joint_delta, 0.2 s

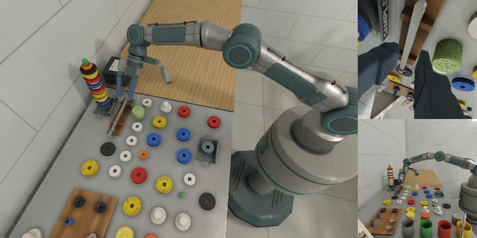R joints -4 65 41 37 75 -113, 786 197 78, -1 59 -81, -96 -23 -16, 25. Torso joints 89. Camera 384 591 714, 21 -51 -83, -90 -44 4

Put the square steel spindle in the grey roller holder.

R498501503502495499500
